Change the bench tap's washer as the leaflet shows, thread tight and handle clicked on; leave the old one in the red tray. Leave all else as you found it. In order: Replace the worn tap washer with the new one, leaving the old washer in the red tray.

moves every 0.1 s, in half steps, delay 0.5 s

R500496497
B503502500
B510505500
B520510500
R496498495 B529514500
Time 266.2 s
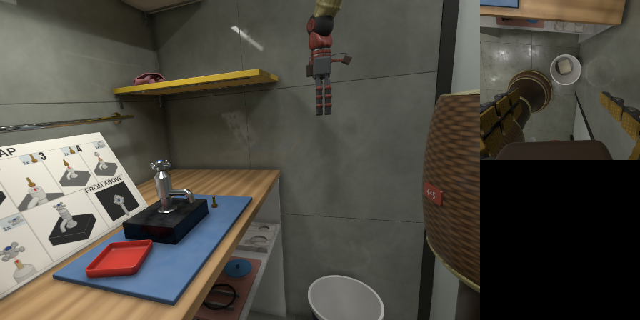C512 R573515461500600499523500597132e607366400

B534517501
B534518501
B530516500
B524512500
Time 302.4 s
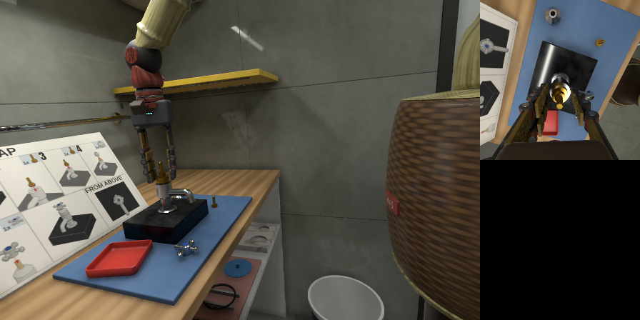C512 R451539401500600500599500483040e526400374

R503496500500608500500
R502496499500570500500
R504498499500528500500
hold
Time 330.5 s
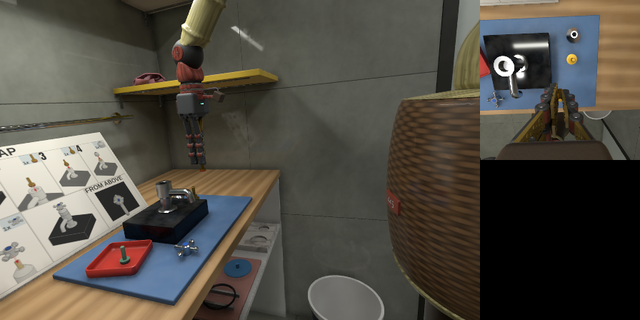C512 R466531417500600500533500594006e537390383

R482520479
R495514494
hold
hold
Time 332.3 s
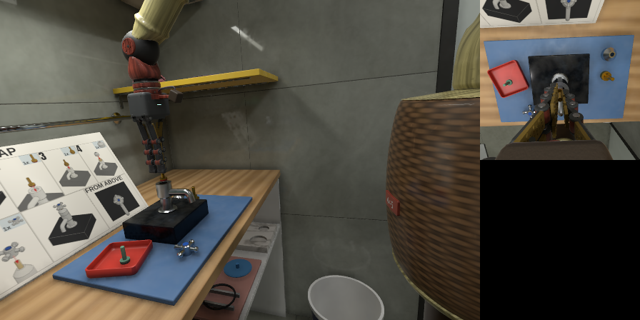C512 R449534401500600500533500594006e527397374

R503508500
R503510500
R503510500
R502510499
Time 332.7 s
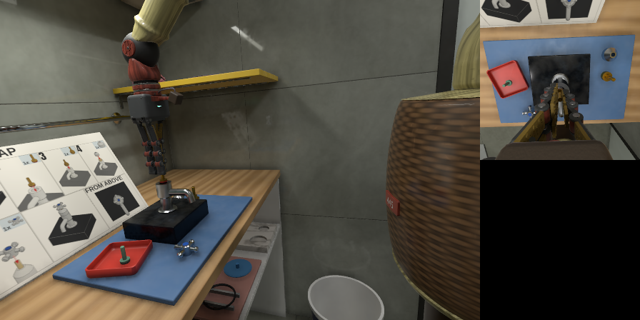C512 R449536401500600500533500594006e526398374

R502508499
hold
hold
R503498500500500500518
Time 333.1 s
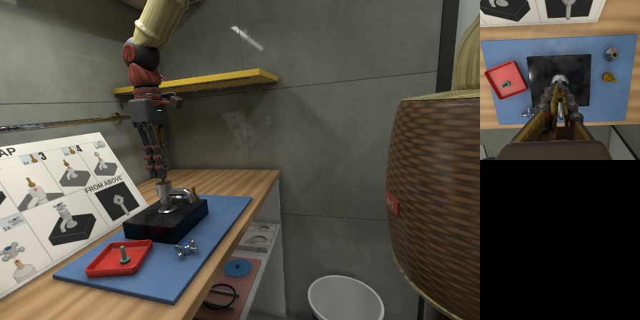C512 R449539401500600500533500594006e525400375

hold
hold
hold
hold
hold
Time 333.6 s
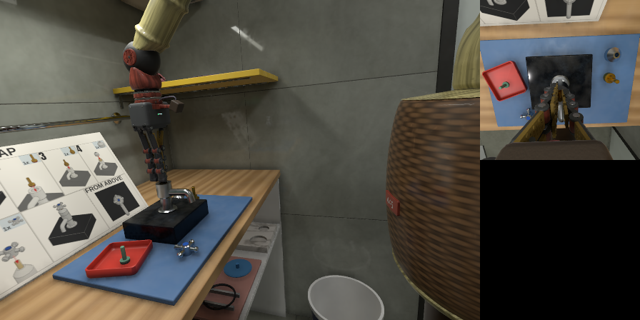C512 R449540401500600500533500594006e525400375

hold
hold
hold
R503480500
R504460502500500500522
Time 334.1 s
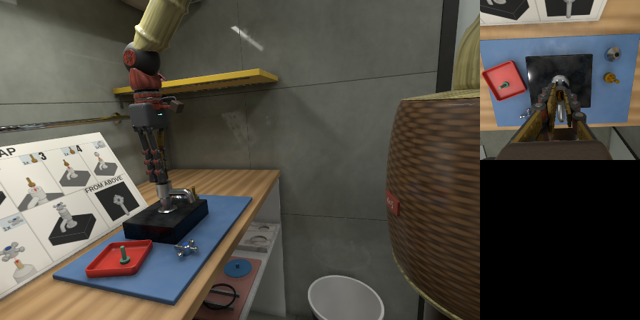C512 R449540401500600500533500594021e524401375

R510446523
R521450547
R529466576
R536486591
R538508597
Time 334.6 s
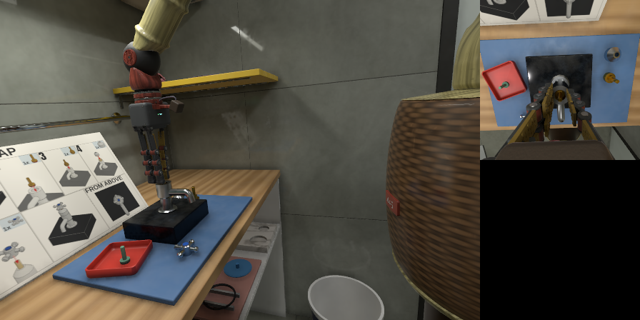C512 R449538401500600500533500594025e526398374

R535520596
R530540583
R525562566
R520578540
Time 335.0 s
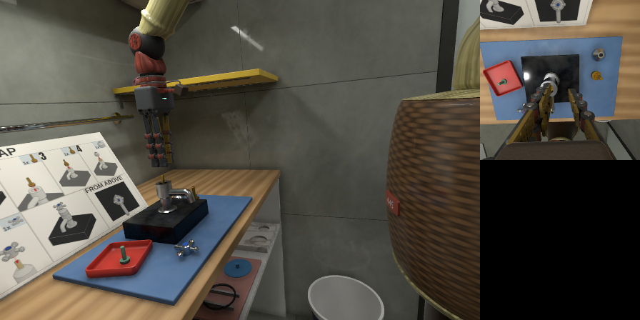C512 R453530412500600500533500594039e530395381

R511576522
R506560508
R503542500
R503522498
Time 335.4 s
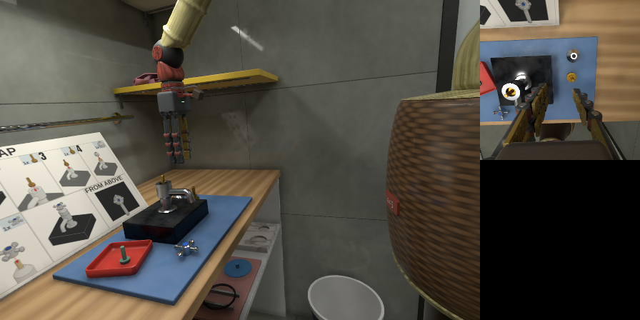C512 R460538432500600499533501594047e531402391

hold
hold
hold
hold
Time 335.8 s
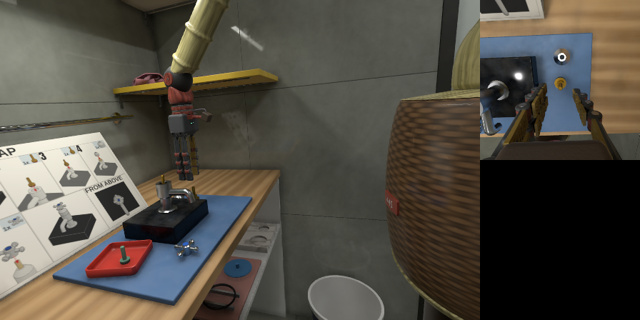C512 R461552435500600499533500594047e528411395

hold
R500496497
R501496494
hold
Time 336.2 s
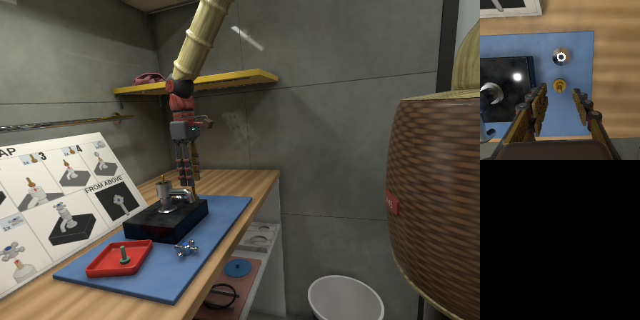C512 R462553435500600500533500594047e528411395

hold
hold
R502514499
R502534499
R503554498
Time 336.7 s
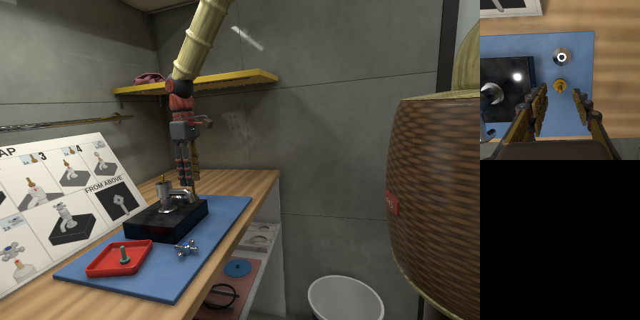C512 R461553435500600500533500594047e528411395

R502558499501500502474
R503550498
R502532499
R502512499
hold
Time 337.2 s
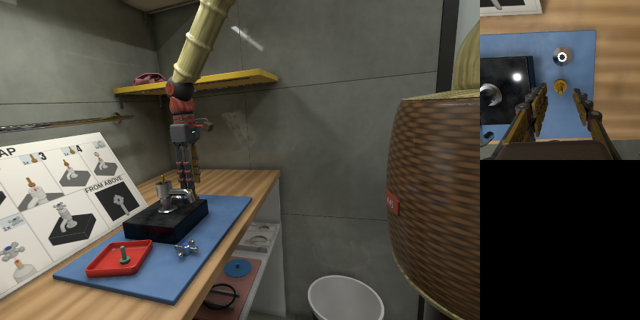C512 R461560435500600500533500594047e526416396

hold
hold
hold
hold
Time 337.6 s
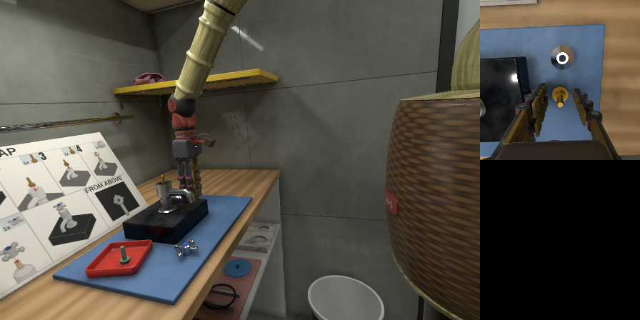C512 R461568435500600500533500594044e525422397

hold
R500476497500496500500
R500454497500492500500
R500434497500480500500
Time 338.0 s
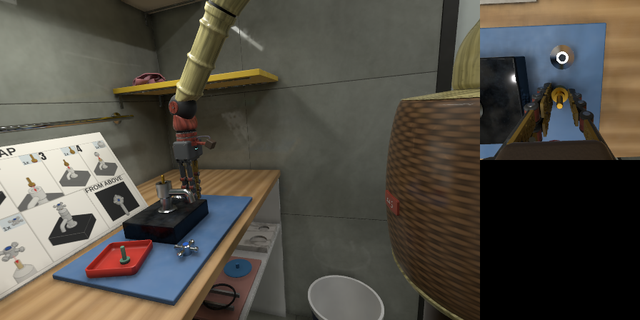C512 R462568435500600500533500594029e525422397

R503430498500468500500
R502428496500462500500
R501428494500462500500
R498430491500460500500
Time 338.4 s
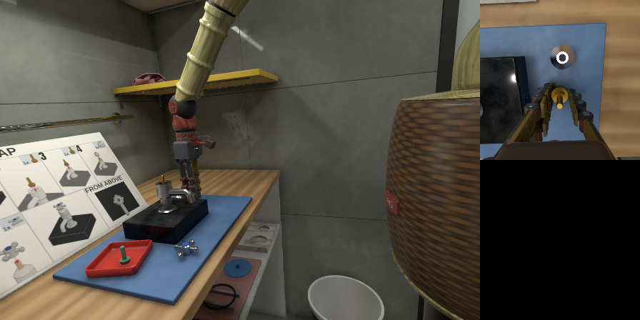C512 R461566435500600500531500595028e525419396

R498430487502460499500
R496432481500462497500
R495432476499462498500
R494436469499462498500
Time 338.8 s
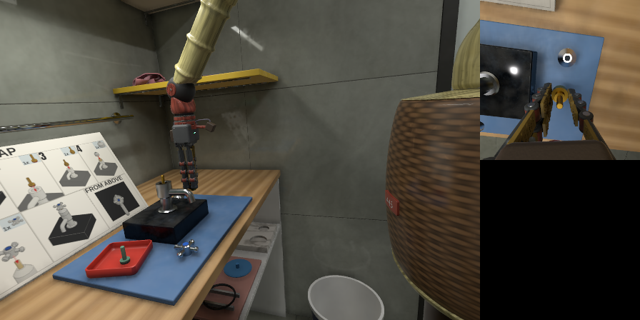C512 R462553435499600500510500600028e529409394

R491442462500460500500
R487452452500460500500
R485462444500462500500
R481474439500462500500
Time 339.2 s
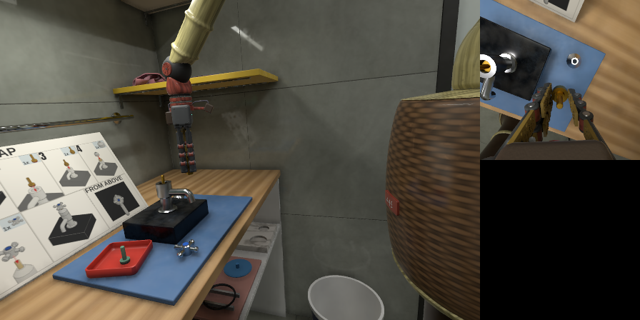C512 R460538432500600500479500598028e532401391

R481486434500462500500
R481494434500462500500
R482496436500460500500
R482502436500460500500
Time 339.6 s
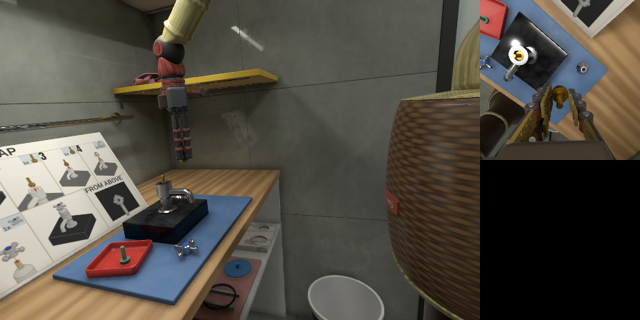C512 R458528423500600500452500588028e533394384

R485508441500462500500
R490518457498470501500
R495520476498478501500
R500514493
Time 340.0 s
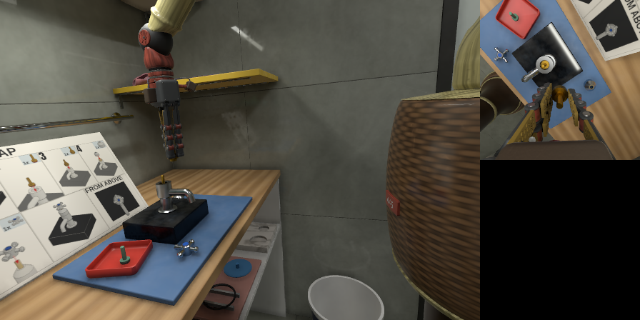C512 R453527410500600500430500571028e531392377

hold
hold
hold
R503496500500498500500
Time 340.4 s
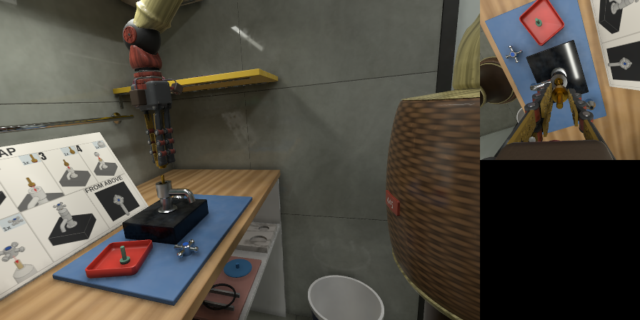C512 R451531401500600500416500554028e529394373

hold
R503498500500500500500
R503500500
R503504500
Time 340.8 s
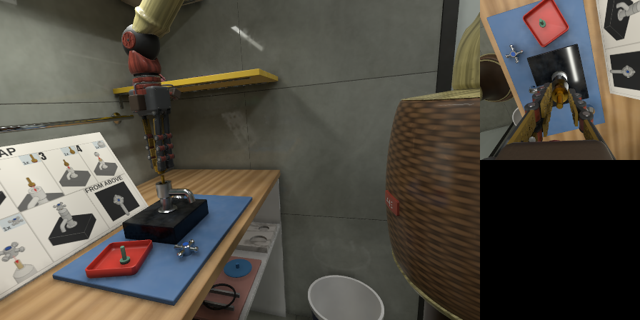C512 R450531401500600500415500553028e528395373

R503506500
R503508500
R503508500
R503508500
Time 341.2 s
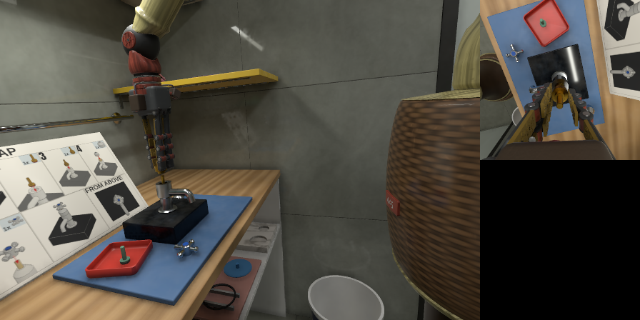C512 R450532401500600500415500553028e528395374

R503508500
R503508500
R503508500
R502508499
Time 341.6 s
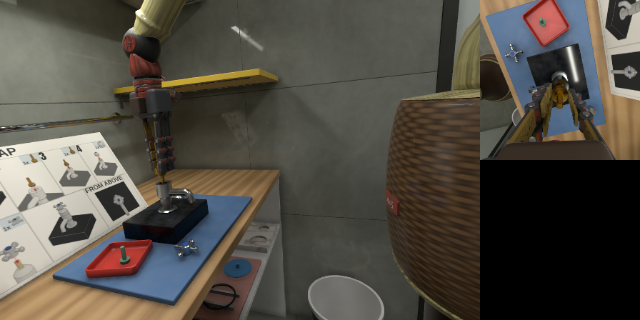C512 R450534401500600500415500553028e527396374

R502508499
R503506500
R503502500
hold
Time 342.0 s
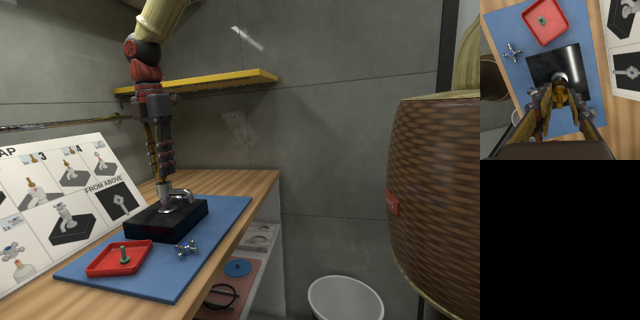C512 R450536401500600500415500553028e527398374

hold
R503498500500542500500
R503498500500584500500
R503498500500606500500
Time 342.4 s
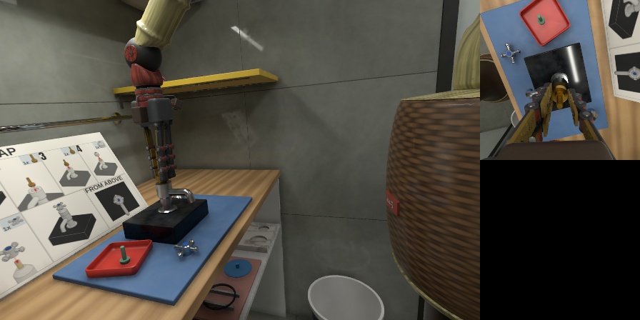C512 R450538401500600500415500553028e526399374

R503498500500608500500
R502498499500608500500
R502498499498608501500
R502498499498608501500
R502498499498608501500
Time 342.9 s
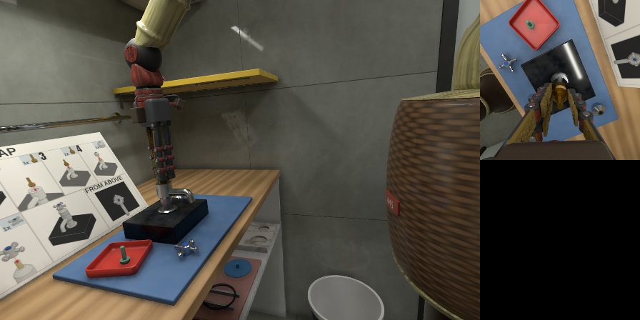C512 R450538401500600500440500580028e526399374

R502498499498608501500
R502498499498608501500
R502498499498608501500
R502498499498606501500
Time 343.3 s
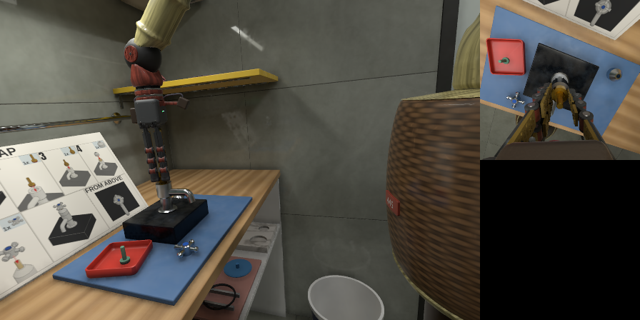C512 R450538401500600500522500598028e526399374

R502498499498606501500
R502498499500608503500
R502498499500608503500
R502498499500608503500
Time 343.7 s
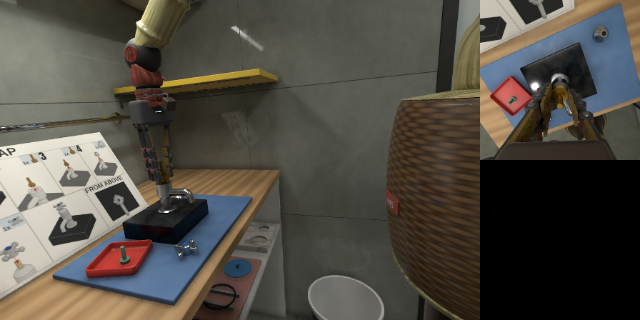C512 R451538401500600500583499556028e526399374

R502498499500608503500
R502498499500608503500
R502498499500608503500
R502498499500608503500
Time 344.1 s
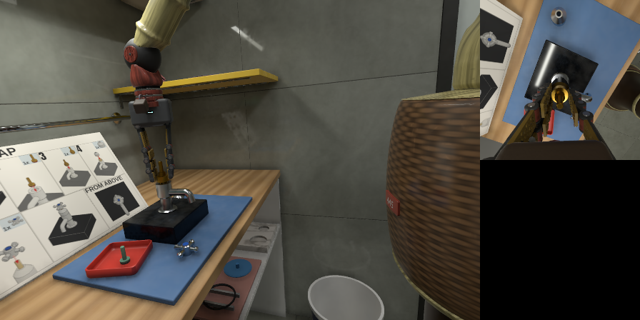C512 R451538401501600501600499493028e526399374

R502498499498608501500
R502500499498600501512
R502500499500566500500
Re488504504
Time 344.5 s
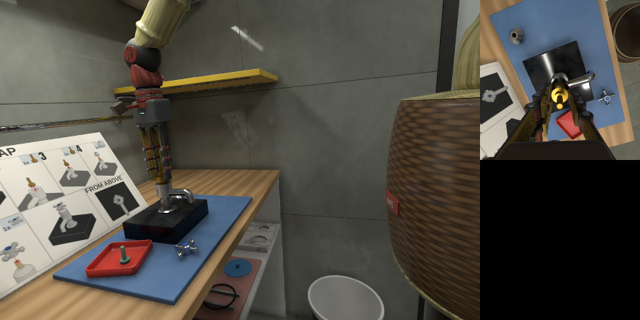C512 R451539401500600500567500426028e526399374

hold
hold
hold
R504494499498492501500
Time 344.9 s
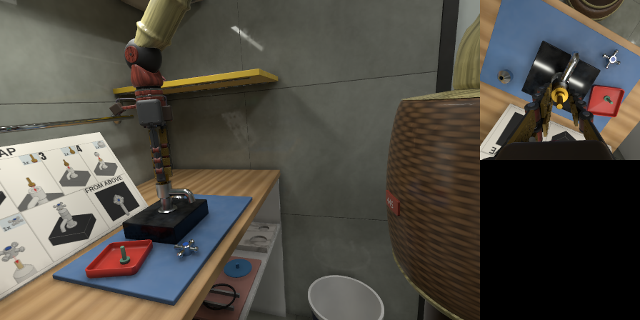C512 R451539401500600500502500400028e526399374

R503496500500456500500
R503496500500414500500
R502498499500390500500
R503496500501386502500
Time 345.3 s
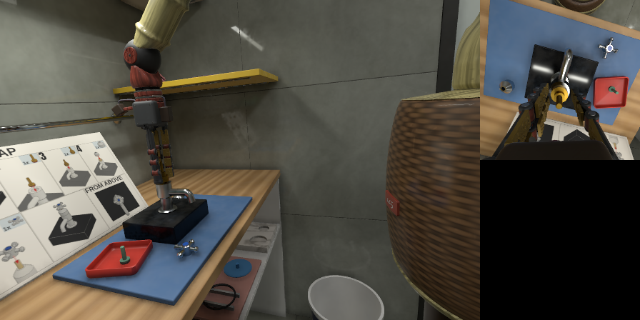C512 R450539400500600500497500400040e525399374

R503496500501386502500
R503496500500386500500
R503496500502386499500
R503496500502386499500
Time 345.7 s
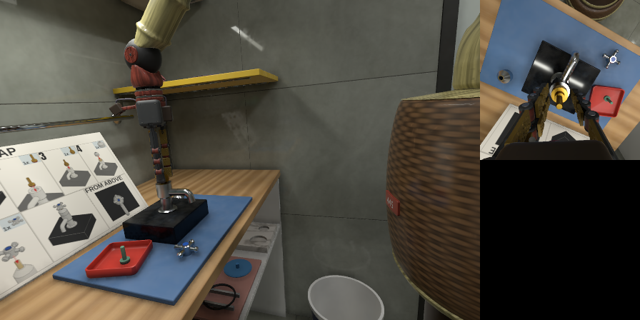C512 R450539400500600500536500407040e525399374

R503496500500386500500
R502496499500386500500
R503498500500386500500
R503496500501386502500
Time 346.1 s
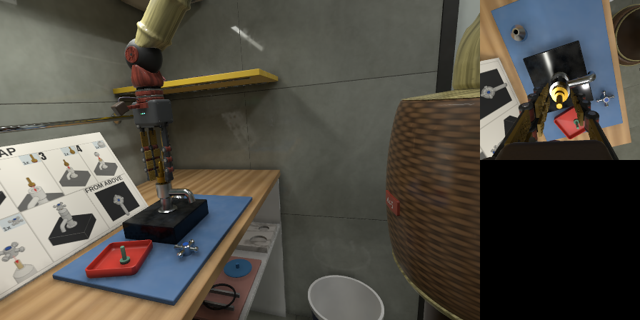C512 R450539400500600500596500471040e526399374

R503496500501386502500
R503496500502386499500
R503496500502386499500
R500496500500386500500
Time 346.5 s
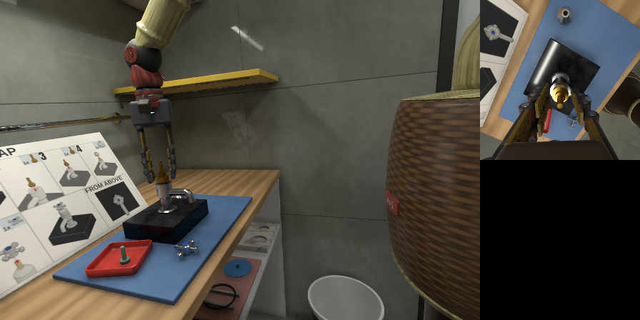C512 R450539400500600500587500549040e526399374

R502496499500386500500
R503496500501386502500
R503496500501386502500
R503496500503386500500
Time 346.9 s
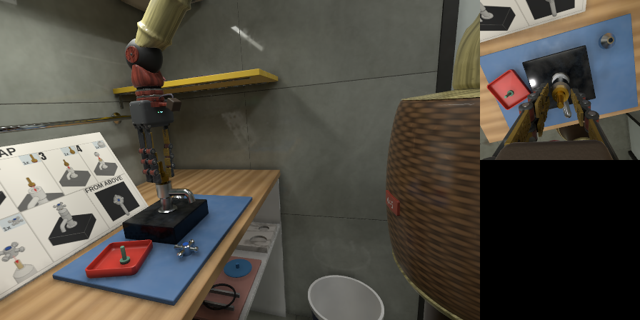C512 R451539400500600500534500594040e526399374

R503496500502386499500
R502496499502386499500
R500496500500386500500
R503496500500386500500
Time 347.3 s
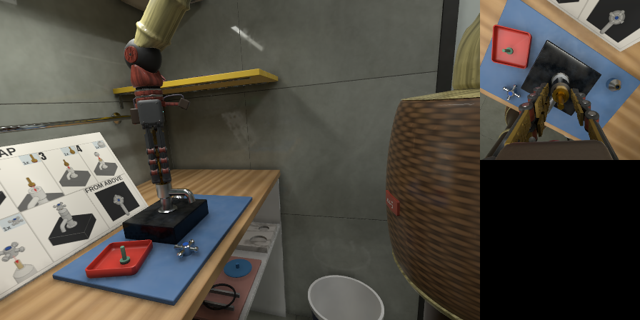C512 R450539400500600500456500590040e526399374

R503496500500386500500
R503496500501386502481
R503496500501386502500
R503496500500392500500
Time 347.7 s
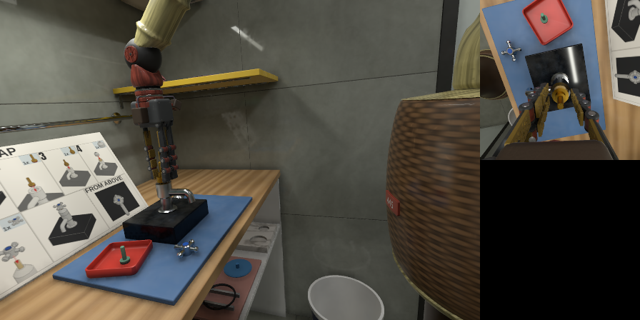C512 R450539400500600500402500520040e526399374

R503496500500430500500
R502498499500472500500
hold
hold
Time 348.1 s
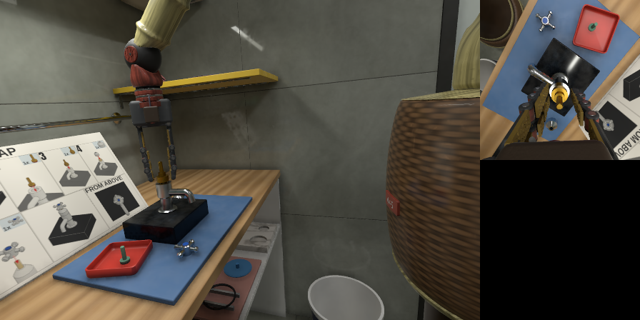C512 R450539401500600500418500443040e526399374

R502496499
hold
hold
R502496499500500500490
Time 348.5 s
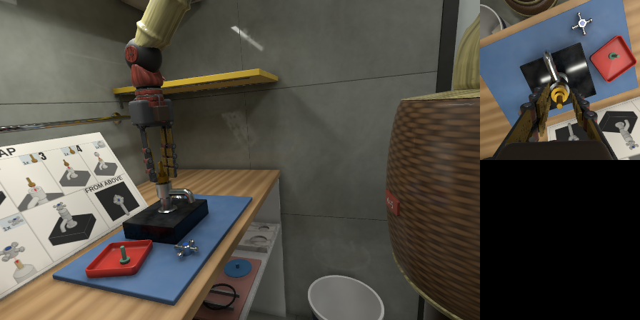C512 R450539400500600500439500421030e526399374

hold
hold
R502496499500546500500
R502496499500590500500
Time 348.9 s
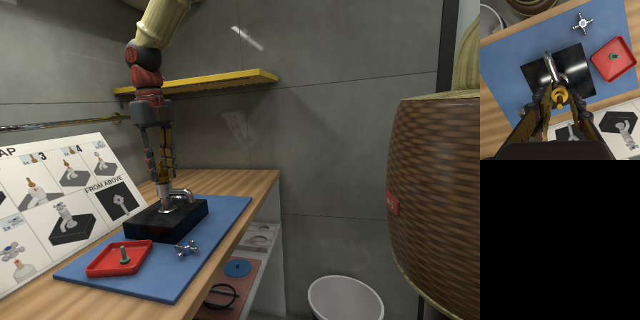C512 R450539401500600500439500421028e526399374

R502496499500612500500
R502496499498614501500
R502496499498614501500
R502496499498614501500
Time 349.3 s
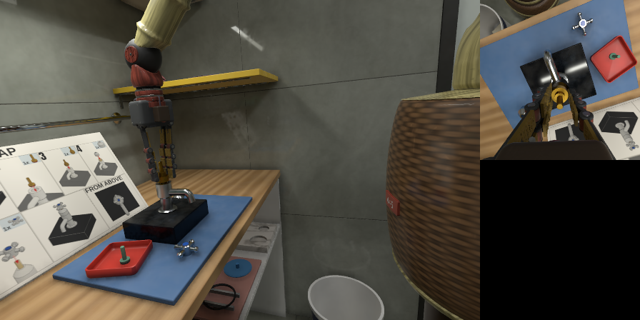C512 R450539401500600500424500435028e526399374

R502496499498614501500
R502496499498614501500
R503496498498614501500
R503496498498614501500
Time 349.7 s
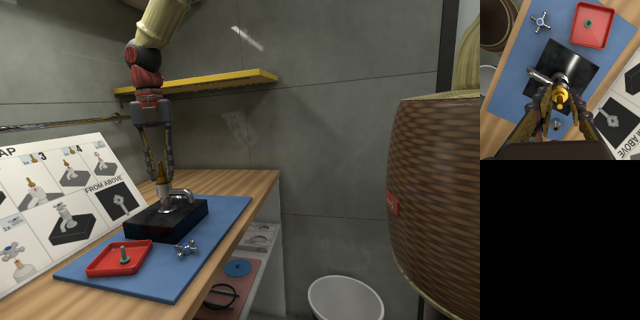C512 R450539401500600500400500499028e526399374

R503496498498614501500
R503496498498616501500
R503496498498616501500
R503496498498614501500
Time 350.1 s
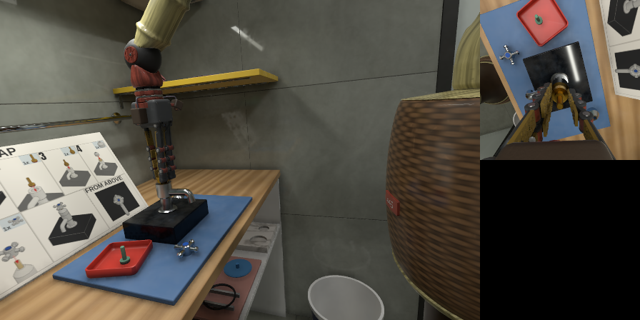C512 R450539401500600500430500571028e526399374

R503496498498614501500
R502496499498614501500
R502496499498614501500
R500496497498614501500
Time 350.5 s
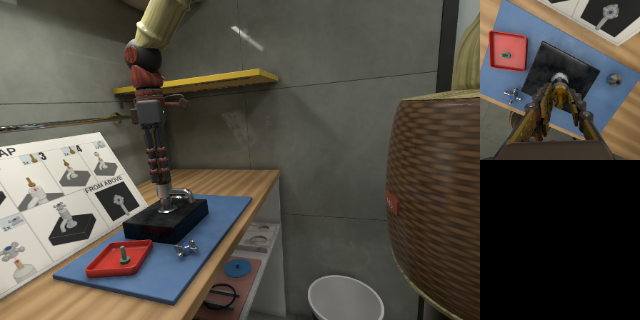C512 R450539401500600500513500599028e526399374

R500496497498614501500
R500496497498614501500
R502496499500614503500
R502496499500614503500
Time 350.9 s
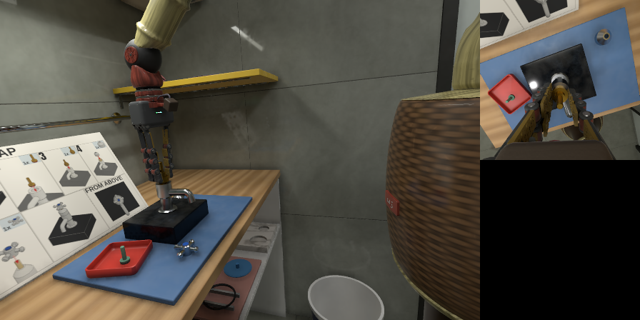C512 R451539401500600501581499559028e526399374

R502496499500614503500
R502496499500614503500
R502496499500614503500
R502496499500614503500
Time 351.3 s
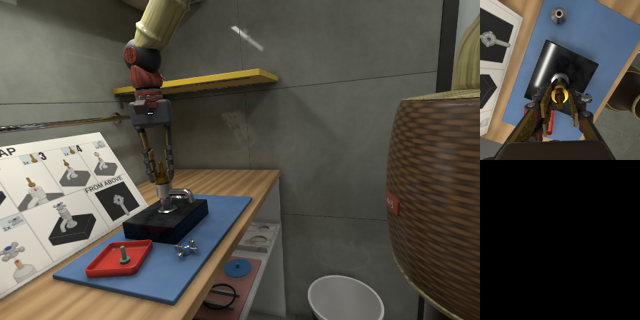C512 R451539401501600500600499493028e526400374

R502496499500616503500
R502496499500608503512
R502496499500570500500
R502496499500528500500
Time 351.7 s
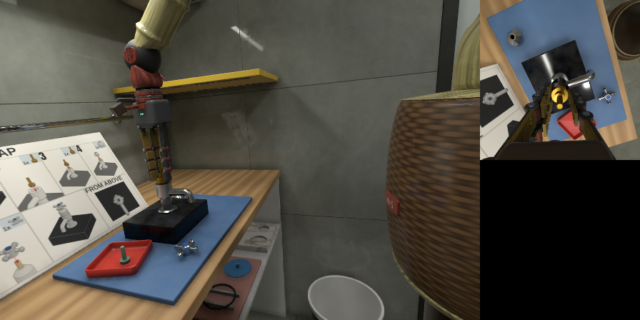C512 R451539401501600500556500417028e526400374

hold
hold
hold
R503496500500492500500
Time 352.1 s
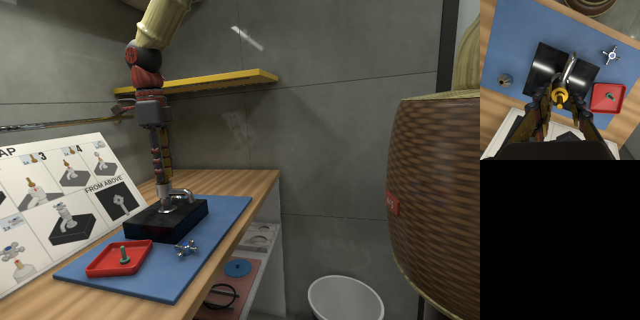C512 R450539401501600500498500400029e526400374

R503496500500454500500
R503496500501414502500
R503496500501392502500
R503496500500386500500
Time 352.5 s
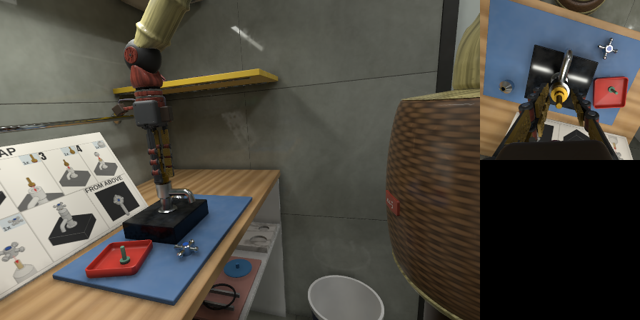C512 R450539400500600500497500400040e526399374

R500496500500386500500
R502498499500386500500
R503498500502386499500
R503496500502386499500
